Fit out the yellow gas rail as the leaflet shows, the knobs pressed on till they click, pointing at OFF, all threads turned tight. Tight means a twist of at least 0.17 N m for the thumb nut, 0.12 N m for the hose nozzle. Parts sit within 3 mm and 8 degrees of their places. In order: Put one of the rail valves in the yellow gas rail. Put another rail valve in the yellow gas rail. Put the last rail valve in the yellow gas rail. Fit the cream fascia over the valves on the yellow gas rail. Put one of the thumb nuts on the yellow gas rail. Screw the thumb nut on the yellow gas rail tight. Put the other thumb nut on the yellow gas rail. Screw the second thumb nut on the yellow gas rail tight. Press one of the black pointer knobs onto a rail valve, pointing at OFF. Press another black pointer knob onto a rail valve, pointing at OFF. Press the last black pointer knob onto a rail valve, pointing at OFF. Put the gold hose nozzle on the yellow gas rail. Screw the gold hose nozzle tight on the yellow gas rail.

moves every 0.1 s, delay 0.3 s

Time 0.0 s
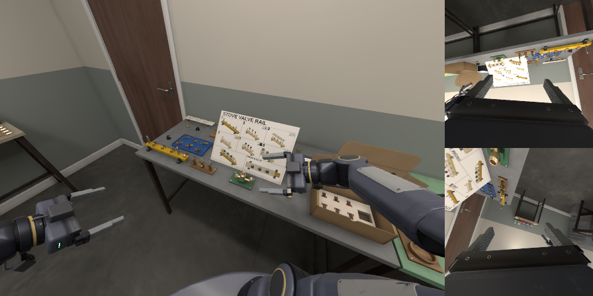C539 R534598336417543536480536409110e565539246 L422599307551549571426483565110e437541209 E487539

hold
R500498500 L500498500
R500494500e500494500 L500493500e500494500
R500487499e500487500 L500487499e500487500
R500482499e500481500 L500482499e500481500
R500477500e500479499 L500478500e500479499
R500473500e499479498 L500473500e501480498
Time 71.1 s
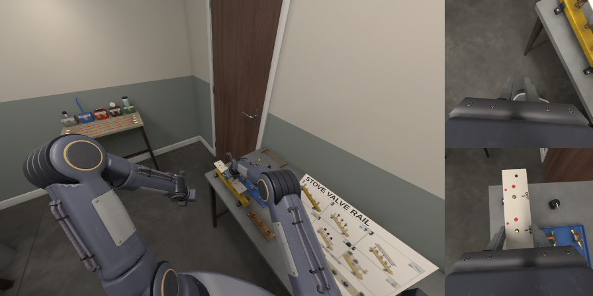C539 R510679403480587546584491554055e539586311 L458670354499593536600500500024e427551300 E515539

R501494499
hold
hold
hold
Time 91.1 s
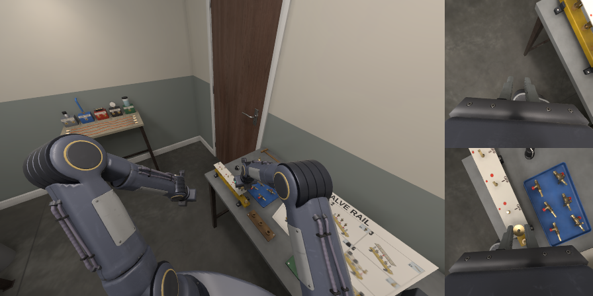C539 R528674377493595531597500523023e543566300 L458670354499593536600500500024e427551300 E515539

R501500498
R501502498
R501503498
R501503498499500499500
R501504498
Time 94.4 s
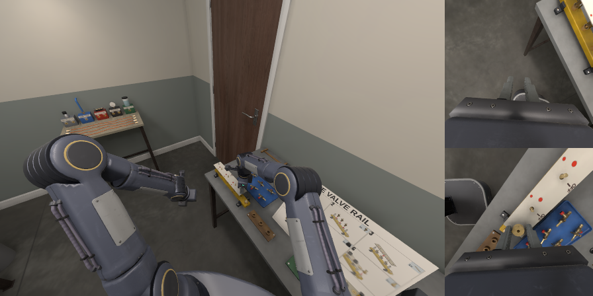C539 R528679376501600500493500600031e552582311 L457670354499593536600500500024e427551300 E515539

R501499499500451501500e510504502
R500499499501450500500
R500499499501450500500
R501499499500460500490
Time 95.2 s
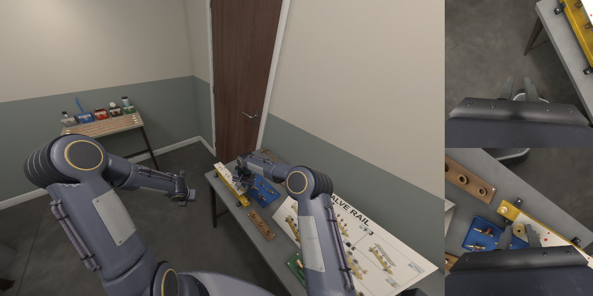C539 R528679376500600500403500524031e560585313 L457670354499593536600500500024e427552300 E515539

hold
R501499499500513500500
R501499499500536500500
R501499499500552500500
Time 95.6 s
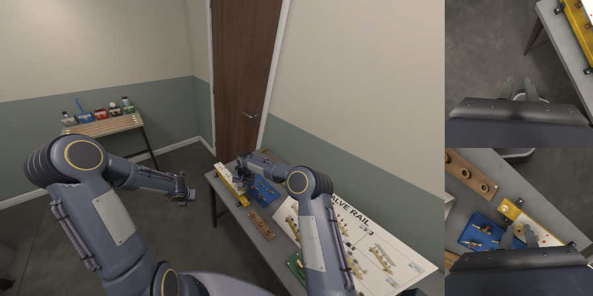C539 R528679376500600501403500523024e560585313 L457670354499593536600500500024e427552300 E515539

R501499499500558500500
R501500499500558500500
R501500499501558500500
R500499499500558500500
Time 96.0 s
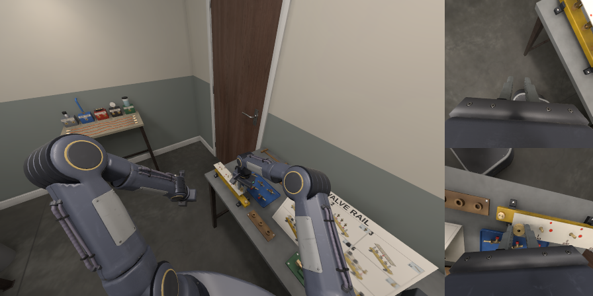C539 R528679376500600500439500579024e556583312 L457670354499593536600500500024e427552300 E515539

R500499499500559500500
R500499499500558500500
R500499499500559500500
R500499500500559500500e481500497
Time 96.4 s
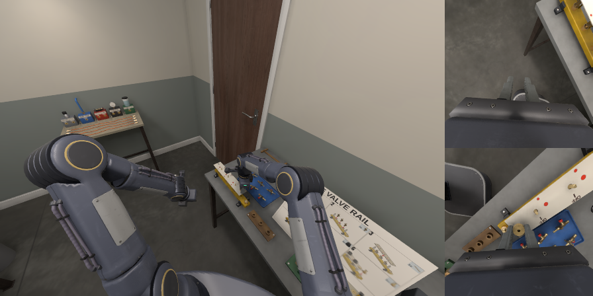C539 R528679375500600500531500595024e550581311 L457670354499593536600500500024e427552300 E515539

R500499500500558500500
R501499500501558499500
R501499500501559499500
R501499500500557500500
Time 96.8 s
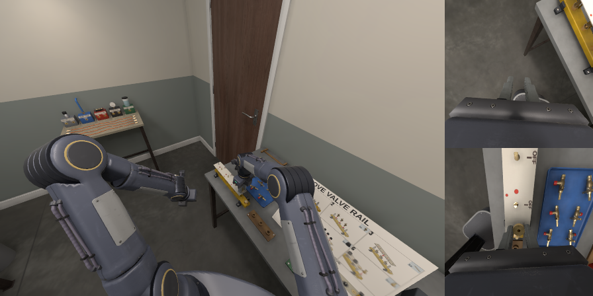C539 R528679375500600499593500536024e543580310 L458670355499593536600500500024e427551300 E515539

R501499500500557500500
R501499500501557500500
R501499500501559500500
R501499500500558500500
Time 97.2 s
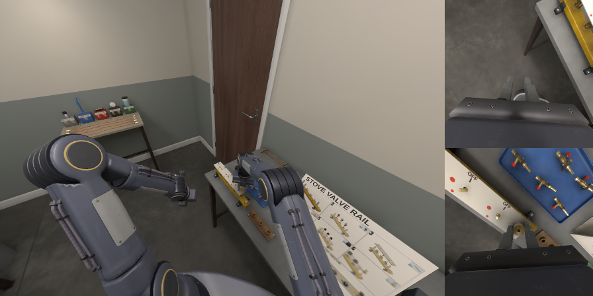C539 R528679375500600499593500463024e537581309 L458670355499593536600500500024e427551300 E515539

R501499500500558499500
R502499500500558499500
R502499499501558500500
R502499499501557500500e484506497
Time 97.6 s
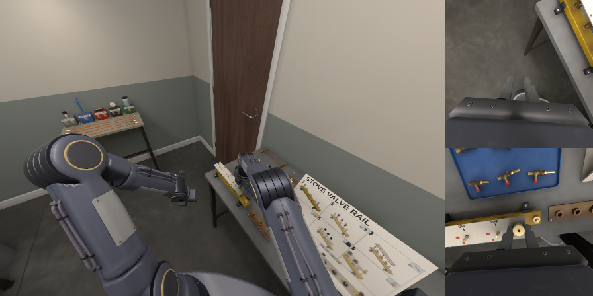C539 R528679376500600499530499405024e531582307 L458670354499593536600500500024e427551300 E515539

R502499499500558500500
R501499499500545499500
R501499499500522499500
R501499499500505500500
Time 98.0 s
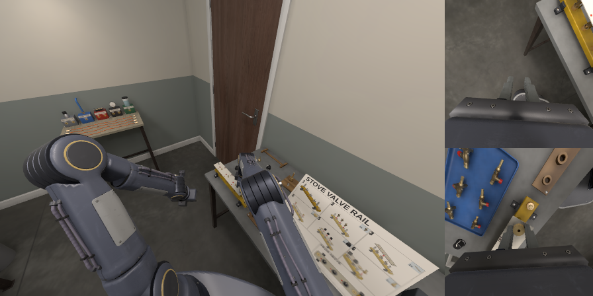C539 R528679376499600500439499421024e524584306 L458670354499593536600500500024e427551300 E515539

hold
hold
R501499499500500500508
hold
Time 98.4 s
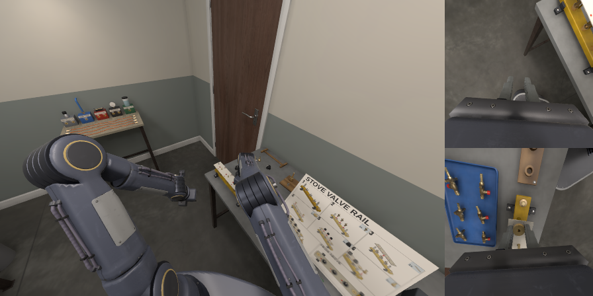C539 R528679376499600500431500428024e523585306 L458670354499593536600500500024e427551300 E515539

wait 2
R501500498500487500500
R501500498500464500500
R501499499500448500500
R501499499500443500500
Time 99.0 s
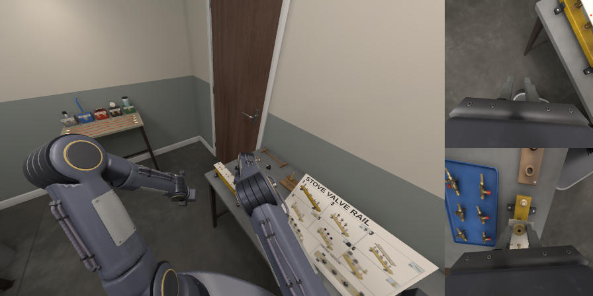C539 R528679376499600500437500423032e523585306 L458670354499593536600500500024e427551300 E515539

R500499499500441500500
R501499499500442500500
R500499498500442500500
R501499498500442500500
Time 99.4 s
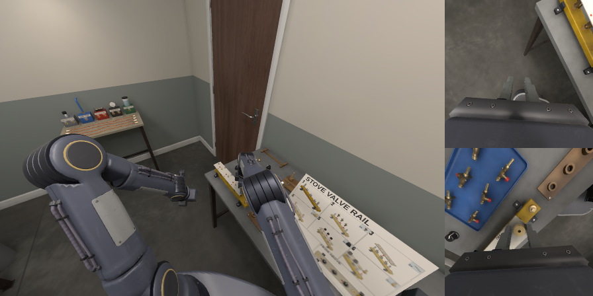C539 R528679376500600499514499401032e529582307 L458670354499593536600500500024e427551300 E515539

R501499498500442500500e512499504
R501500499500443500500
R500499499500441500500
R501499499500443500500
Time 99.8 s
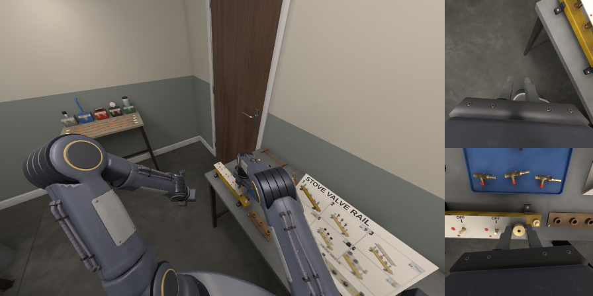C539 R528679375501600499584499446032e535581308 L458670354499593536600500500024e427551300 E515539

R501499499500443500500
R501499499500443500500
R501499499500442500500
R500499499500443500500
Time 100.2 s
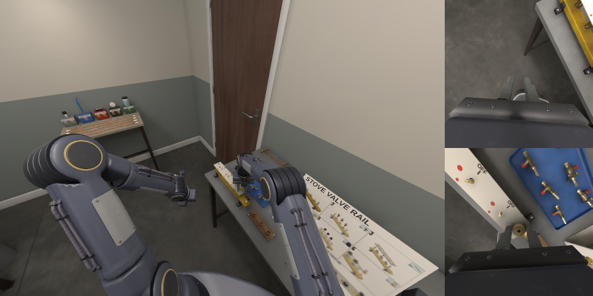C539 R528679376501600500598499520032e542580309 L458670354499593536600500500024e427551300 E515539

R500500498500442500500
R501500499500442500500e512504503
R501499499500442500500
R501499499500442500500
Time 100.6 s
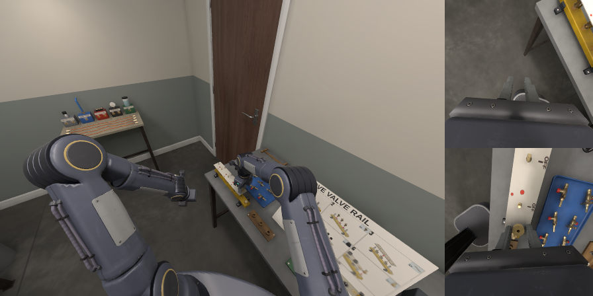C539 R528679376501600500538499592032e549581310 L458670354500593536600500500024e427551300 E515539

R501499499500441500500
R501499499500442500500
R500499499500442500500
R500500498500442500500
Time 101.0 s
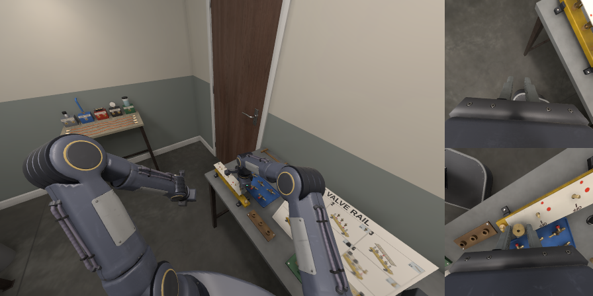C539 R528679376500600500453500588032e554582312 L458670354500593536600500500024e427551300 E515539

R501500498500455500490
R501499499500478500500
R500499499
hold
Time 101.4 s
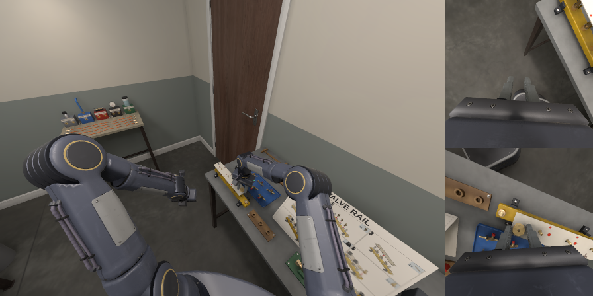C539 R528679376500600500406500534032e560585313 L457670354500593536600500500024e427551300 E515539

R500499499500500501500
hold
R501499499500513500500
R501499499500536500497
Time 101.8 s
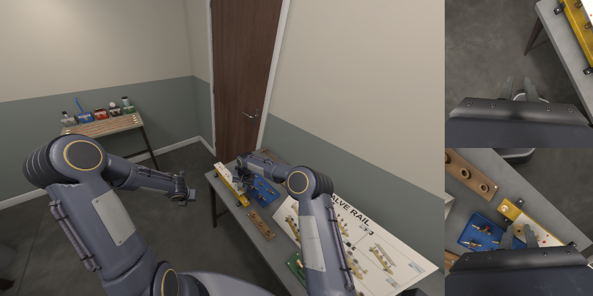C539 R528679376500600500403500523024e560585313 L458670354499593536600500500024e427551300 E515539

R501499499500552500500
R501499499500558500500
R501499499500558500500
R501499499500558499500
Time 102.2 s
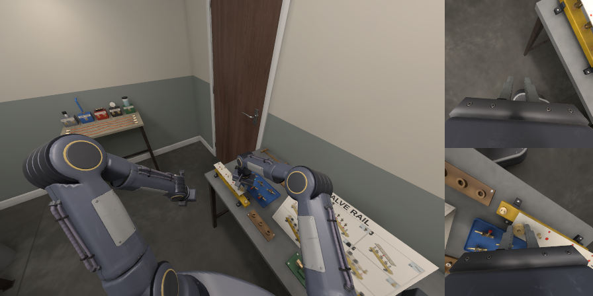C539 R528679376500600500423500564024e557584312 L457670354499593536600500500024e427551300 E515539

R501499499500558499500e481496497
R501499499500559500500
R501499499500558500500
R501499499500557500500
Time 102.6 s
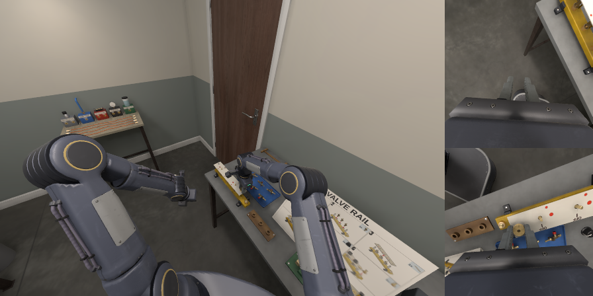C539 R528679376500600500500500600024e551581311 L457670354499593536600500500024e427551300 E515539

R501499499500559500500
R501499500500558499500
R501499500500559499500
R501499500500558500500
